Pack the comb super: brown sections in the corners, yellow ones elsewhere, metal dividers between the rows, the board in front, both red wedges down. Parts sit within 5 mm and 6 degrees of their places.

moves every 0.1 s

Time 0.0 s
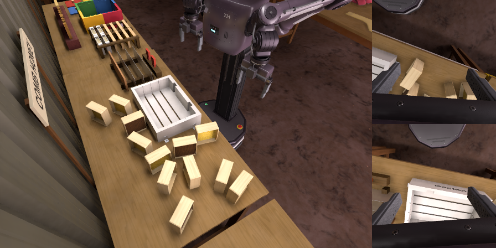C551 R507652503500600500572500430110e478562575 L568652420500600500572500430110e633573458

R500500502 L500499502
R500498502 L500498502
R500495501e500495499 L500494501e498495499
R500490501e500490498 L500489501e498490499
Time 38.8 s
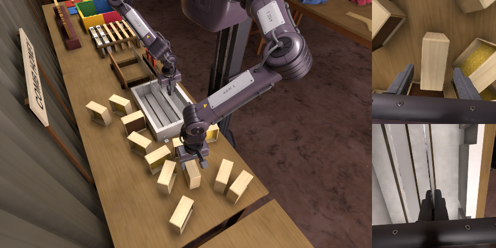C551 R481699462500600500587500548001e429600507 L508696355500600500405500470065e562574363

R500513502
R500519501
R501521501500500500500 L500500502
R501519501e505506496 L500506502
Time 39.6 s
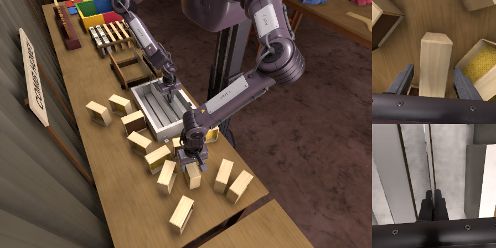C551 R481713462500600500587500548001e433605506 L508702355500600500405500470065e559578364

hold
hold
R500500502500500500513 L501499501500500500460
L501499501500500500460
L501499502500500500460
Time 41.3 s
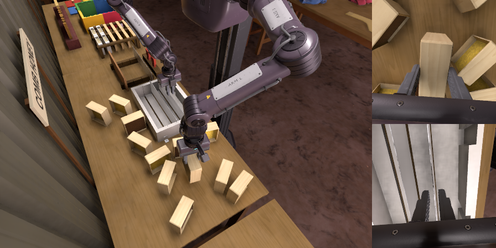C551 R481696462500600499587500549014e428598507 L508685356499600499405499470045e568571364

R489474509 L496457521500499499500e508484500
R481481514500500500500 L493464532501497499500
R472489521 L490476541501497500500
R466494525 L489487547500497500500
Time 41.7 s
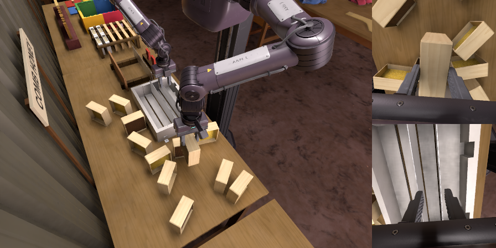C551 R473688467500600500587500549034e423592516 L505669369500600500406500467045e571566364

R462495527 L489495549500497500500
R460495529e491479544 L489501549500496500500
R459495529 L489503549500496500500
R459495529 L489503549500497500500
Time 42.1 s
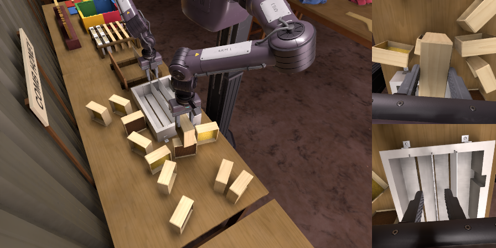C551 R455685479500600500587500549034e419583536 L500669390500600499408500462045e561568363

R459495530 L489502549500497500500e459505501
R459494529 L489502549501496500500
R459494529 L488502549501496500500
R459495529 L489503549500496500500
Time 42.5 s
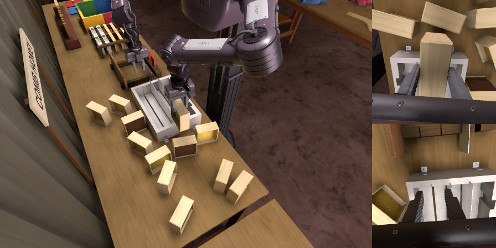C551 R436683492500600500587500549034e422576555 L495670412500600500410500457045e542571364

R459495529 L490503546500497500500
R459494528 L491502543500497500500e457509516
R459494528 L493501535501497500500e466506515
R460494527 L495502525e474501513
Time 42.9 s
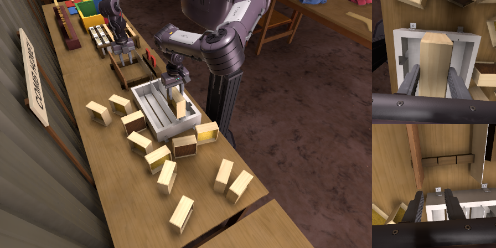C551 R417681505500600500587500549034e427572567 L490671430500600500412500452045e524576371

R465494524 L498505515500499501500e481498510
R470495520 L500507508500499501500e488497506
R479496515 Le495498503
R487497510
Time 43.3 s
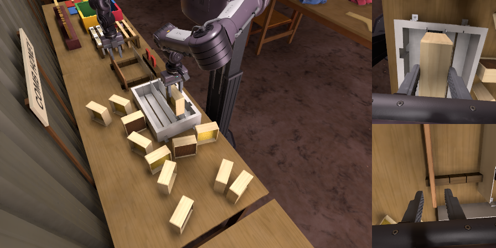C551 R404679514500600500587500549034e429570572 L489674435500600500413500451045e518575374

R494498505
hold
L501500500
hold
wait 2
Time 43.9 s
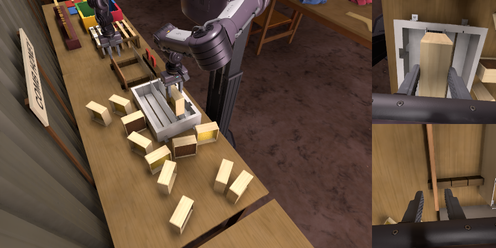C551 R401679516500600500587500549034e430569572 L489674435500600500413500451045e518575374

R503499499
R503499498 L502499499
hold
hold
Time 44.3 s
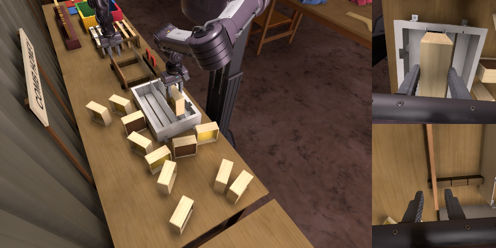C551 R402679515500600500587500549034e430570572 L489674435500600500413500451045e518575374

hold
L502506500
R501500501 L502512499
R499505504 L501516499
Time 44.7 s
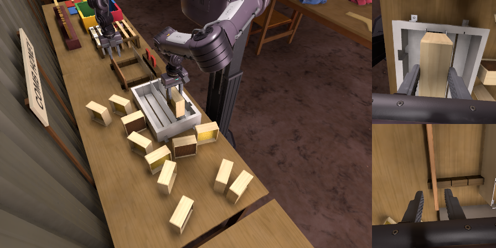C551 R401680516500600500587500549034e430570572 L489677435500600500413500451045e518577374

R497511509 L502518500
R493520516 L502520500
R489527522 L501521500
R489531523e496505493 L501526500
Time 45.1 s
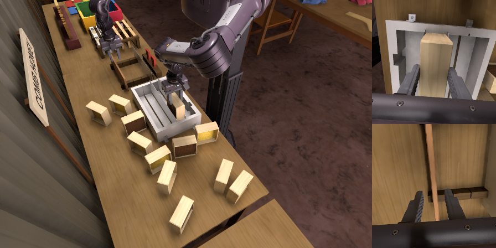C551 R397690524500600500587500549034e430572571 L489687435500600500413500451045e518582376

R490531521 L501530499
R492527514 L502526499500500500500
R497525508 L502520499
R500519502 L501515500
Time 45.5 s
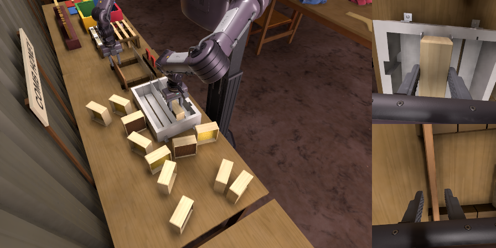C551 R394703529501600500587499549034e427576567 L489698434500600500413500451045e518589378

R502514500 L502511500
L502505500
R501501500
hold
R502499500500500500466 L501499500500500500512
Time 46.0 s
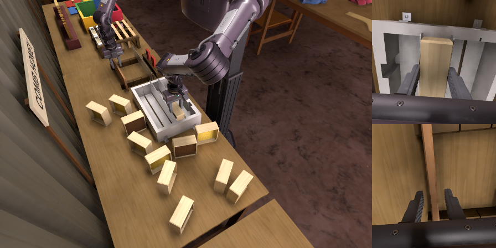C551 R394705529500600500587500549034e427578565 L489700435500600500413500451045e518590378

hold
hold
hold
hold
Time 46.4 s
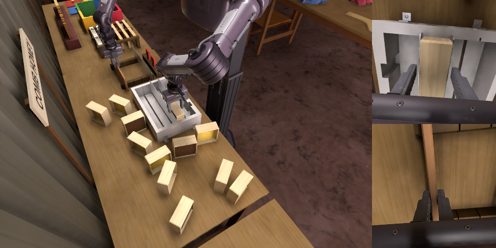C551 R394705529500600500587500549011e427578565 L489700435500600500413500451057e518590378

hold
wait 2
R501490500 L502491499e497492499
R501479500 L502482499500500500508
R501466499 L505476495500502500500
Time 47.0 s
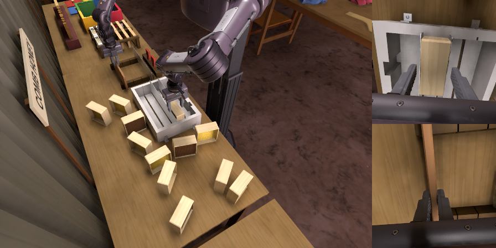C551 R394701529500600500587500549011e428576567 L489696434500600500413500452057e518587378

R502455499 L510476489500504500500
R506449498 L515483480500507500500
R511450494 L520492473500510500500
R520456488 L526498465500513500500
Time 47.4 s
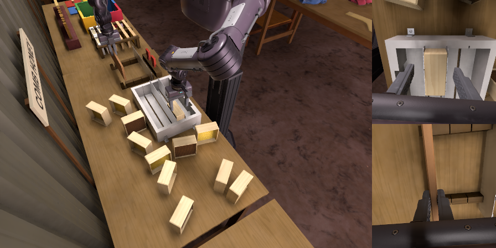C551 R396681528500600500587500549011e433569577 L495689426500600500408500461065e526581371

R529464482 L529499460500515500500
R537476478 L531499458500515501500e555491485
R542487475 L531499457500516500500e563497489
R545495474 L532499457500516500500e563496495
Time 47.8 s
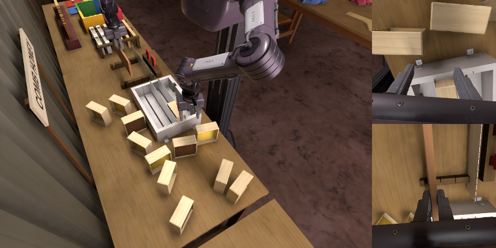C551 R409670520500600500587500549011e436567580 L506689410500600500402500480065e551576364

R545500473 L532499457500516500500e560493500
R545502473 L531499457500517500500e552491505
R544501474 L530499457500517500500e547490508
R544501474e481504473 L530499458499516500500e542493511
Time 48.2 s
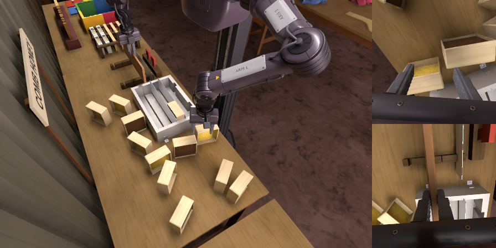C551 R431670507500600500588500548011e431569573 L521688389500600500400500508065e576572365

R545501474e479505466 L531499458499516500500e537492512
R544501474e480509461 L531499458500516500500
R544501475e481511457 L531499458500516500500
R544501474e483513449 L531499458500516500500
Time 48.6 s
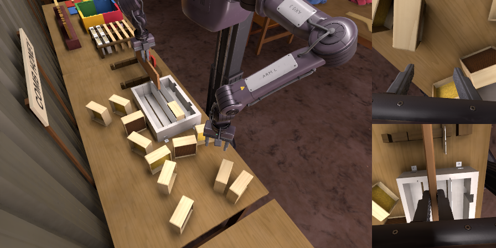C551 R450671495500600500587500549011e422572556 L535688370500600500405500532065e591569371

R544501475e487514443 L530498458500516500500
R544501474 L530498459499517500500
R544501474e497511433 L529499460499516500500
R544501475e504505427 L527499464500514500500
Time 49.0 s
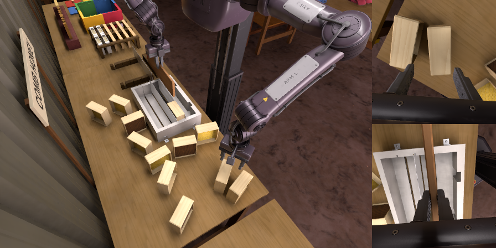C551 R470672483500600500587500548011e418579529 L548688351500600500416500554065e598567375

R543501475e510499427 L523500469500512500500
R541501477e517498433 L518508476499510500500
R537501480e520497443 L513515484499507500500
R529503485e520499457 L507516492500504500500
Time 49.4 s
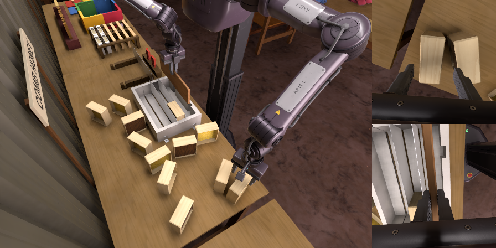C551 R488673472500600500588500548011e424579499 L556691339500600500425500566065e596568374

R520505490 L502514498
R511509495 L500508501
R505511498 L499501503499500500500
R502507501
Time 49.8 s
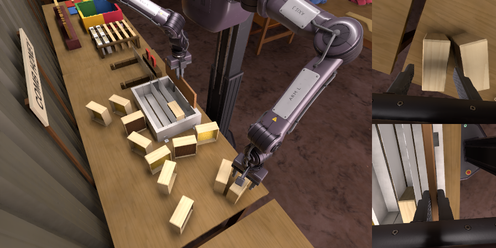C551 R494678468500600500587500549011e429582491 L557696338500600500426500567065e593569372

hold
R501499501 L501499501
hold
hold
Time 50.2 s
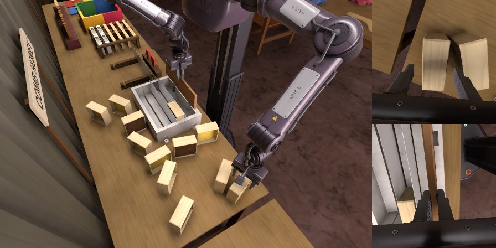C551 R494678468500600500587500549011e429582491 L557696338500600500426500567065e593569372

hold
R499499503
R499499504 L499498503
L499498503
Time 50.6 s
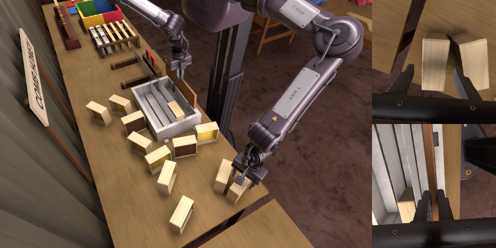C551 R494678468501600500587500549011e429582492 L557696338500600500426500567065e593569372

hold
hold
R500506501500500501500
R500513500
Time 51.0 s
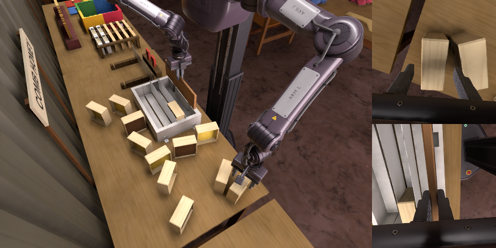C551 R493679469500600500587500549011e429583492 L556696338500600500426500567065e593569372

R500514501
R500512501
R500509502
R501506502
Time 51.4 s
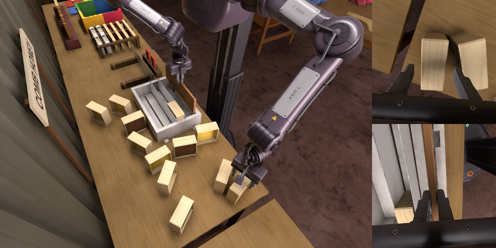C551 R493685468500600500587500549011e430586492 L556696338500600500426500567065e593569372

R500504501
R500503501
R500503501
R501503502
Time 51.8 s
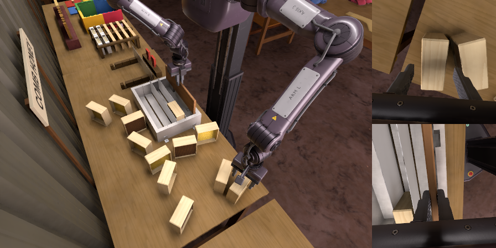C551 R493687468500600500587500549011e430587492 L556696338500600500426500567065e593569372

R501502502
R500500501
hold
hold
hold
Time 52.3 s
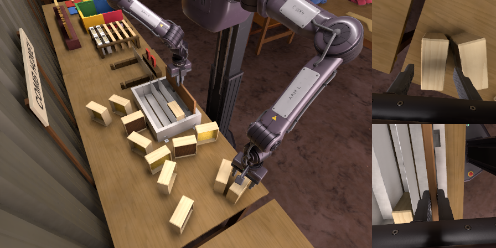C551 R493688468500600500587500549011e430588492 L556696338500600500426500567065e593569372

R500506501
R500515501
R501521502
R501523502e505510499 L500500502
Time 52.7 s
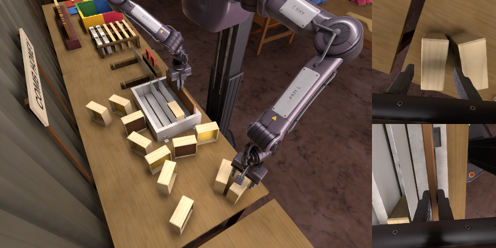C551 R493696468500600500587500549011e432591493 L556696338500600500426500567065e593569372

R500522501e505509499 L502505503500499500500
R500518501e504508500 L503511503500498500500
R500513501e503506500 L502513502
R500510502e502505500 L500511501
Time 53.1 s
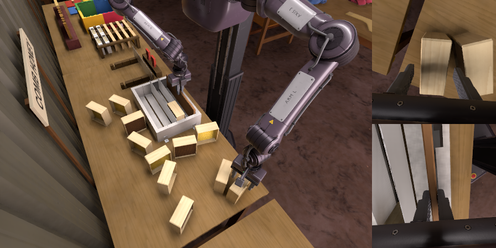C551 R493704468500600500587500549011e434595493 L557701339500600500425500566065e590570371

Re501502500 L500506502
hold
R500500502
R500500502500500500514 L501499501500500500460
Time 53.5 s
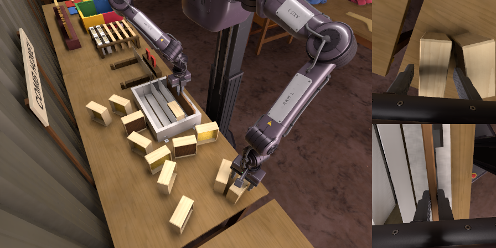C551 R493704468500600500587500549011e434596493 L557702339500600500425500566065e589571370

R500500501 L501499501500500500460
R500500501 L501499501500500500460
hold
L500498501500500500460
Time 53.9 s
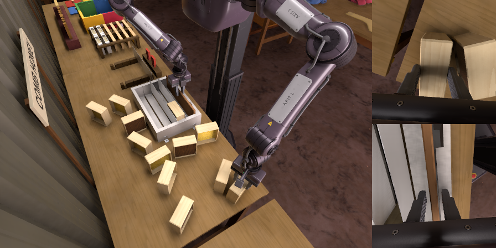C551 R493705468500600500587500549025e434596493 L557702339500600500425500566045e589571370

L500498502500500500490
R500498501 L500497502499500500490
R500490501 L500490501499500500490
R500481502 L500479501
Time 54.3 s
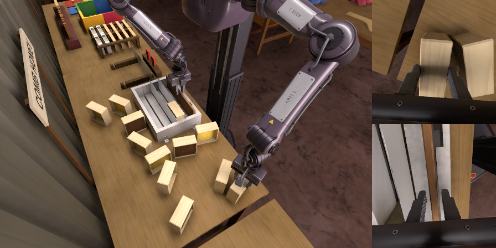C551 R493702468500600500587500549025e433595493 L557699339500600499425500566045e591570371

R500473503 L500465501
R498469505e492482499 L500454502
R492473511 L500450503501499500500
R485481519 L498451506501498499500
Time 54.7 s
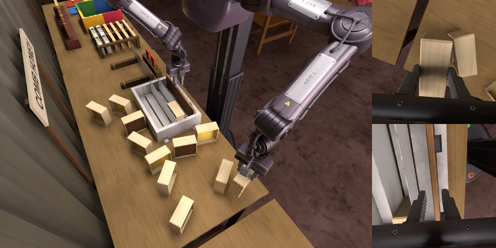C551 R492691470500600500587500549025e429588494 L557682339499600499425500566045e602566378

R477489528 L492457515500496499500
R471494534 L487464524500494500500
R469496538e480492558 L482477534500491500500
R468496540e485500578 L478489541500489500500
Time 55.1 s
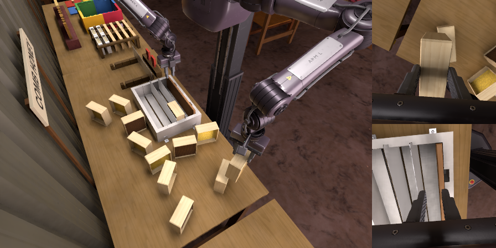C551 R478687486500600500587500549025e420583514 L550666351500600499417500557045e609565384

R467496541e494500589 L476497545500488500500
R467496541e505495590 L475500547501487500500
R467496540e515489586 L475501547501487500500
R466496541e524483579 L475501547500487500500
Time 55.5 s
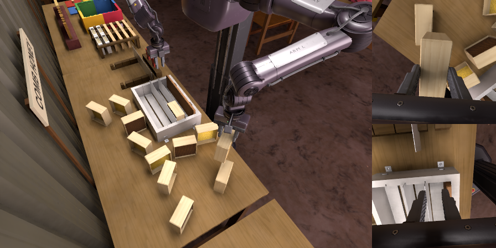C551 R465685502500600500587500549025e422580553 L540666369500600499409500542045e606565381

R466496541 L474501547500487500500
R466496541 L474501547501487500500
R466496541 L475501547501487501500
R467496540 L475500547500487501500
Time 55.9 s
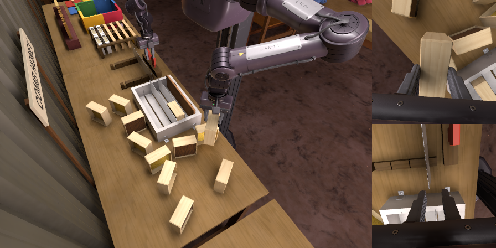C551 R450683520500600500587500549025e437571581 L529667389500600500403500523045e594567372

R470497537 L475500547500487500500
R474497532500500500500 L474501547500486500500e436510479
R481497523 L474501547501486500500
R487498515 L474500546501487500500
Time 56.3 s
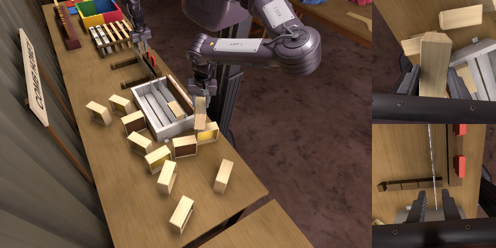C551 R437682534500600500587500549025e449566592 L516668413500600500400500500045e567572364

R495499507 L475501547500487500500
L475501548500486500500e417506509
L474500548500486501500e414493518
R501500501 L475500547500487501500e421491527
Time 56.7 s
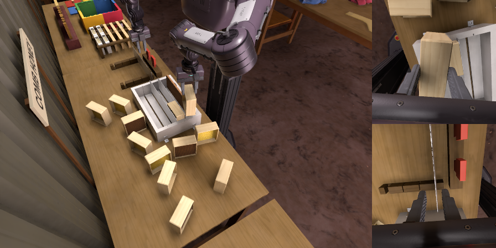C551 R436682535500600500587500549025e451566593 L504668434500600499402500480045e531574368

L476501547501487500500e429489536
L476500546501487500500e439491540
L476500545500487500500e448495543
L478500543500488500500e458497542
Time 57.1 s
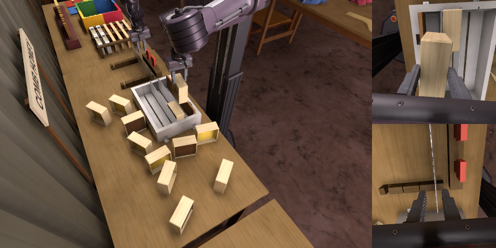C551 R436682536500600500587500549025e451566593 L492668454500600499408500461045e503571385

L482500535501490501500e472500535
L487501526501492501500
L493504516501495500500
L497506508500498500500
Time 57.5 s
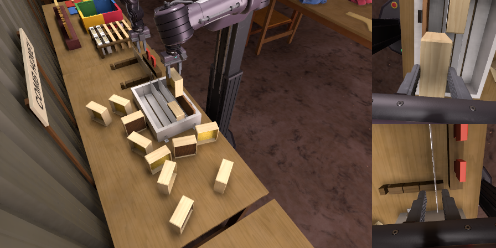C551 R436682536500600500587500549025e451566593 L487670464500600500412500452045e494572397

L499504503
L500501501
hold
hold
hold
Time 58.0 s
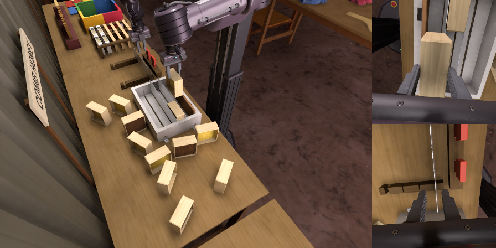C551 R436682536500600500587500549025e451566593 L486671465500600500412500452045e493574398

hold
R502499499 L503500499500499500500
R503499498 L503500497
hold
hold
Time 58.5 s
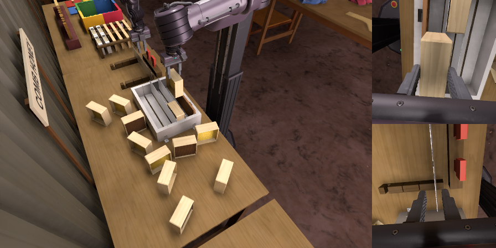C551 R437682535500600500587500549025e450566592 L487671464500600500413500451045e494574397

hold
R498505505 L502506501
R495513511 L501513501
R492523518 L501517500
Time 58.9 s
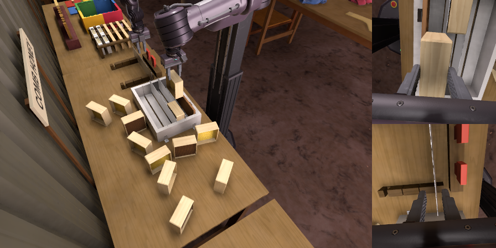C551 R435685537500600500587500549025e450566592 L487674465500600499413500451045e494575398

R489529523 L502519500
R489532524 L502520500
R490531520 L501522500
R494529513 L501527499e500513506
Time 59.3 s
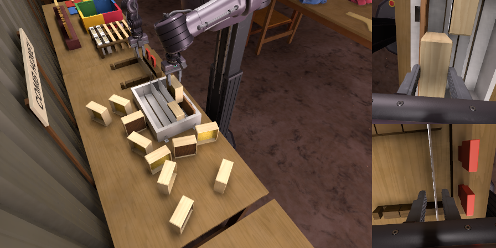C551 R431698546500600500587500549025e445568589 L487682465500600499413500451045e494581399

R498528506 L502531499e500515507
R500527502e486516485 L502528499
R501526500e488519485 L501523500
R502522500 L501517500
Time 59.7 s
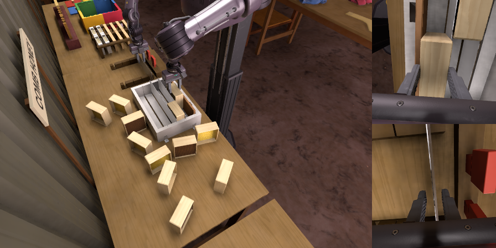C551 R429712549500600500587500549025e439575582 L487696464501600499413500451045e495587402

R501515500 L502512500
R501507500 L502506500
hold
hold
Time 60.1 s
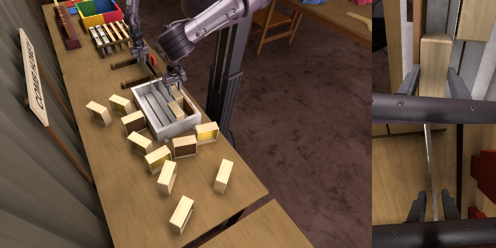C551 R429717549500600500587500549025e437578580 L487699465500600499413500451045e495589403

R501499500500500500475 L501499499500500500512
L501499499
hold
hold
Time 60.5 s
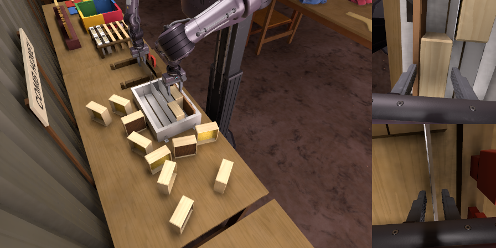C551 R429717549500600500587500549025e437578580 L487699464500600499413500451057e495589403

hold
hold
hold
hold
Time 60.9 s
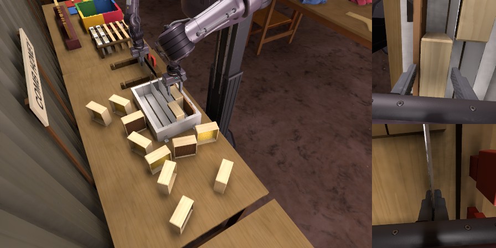C551 R429717549500600500587500549001e437578580 L487699464500600499413500451057e495589403

R500489499 L501491500
R500478499 L501482498500500501508
R501464499 L503477491500502501500
R501453497 L503478483500503500500
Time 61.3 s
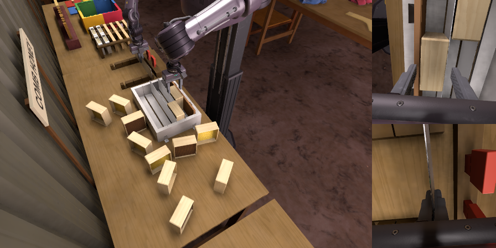C551 R429708549501600500587499549001e441573585 L487693463500600500412500452057e495585400

R504448493 L504486473500505500500
R506448487 L505494465500506500500
R509456475 L505498457500508500500e517480473
R513466464 L504499451500509500500e523480470
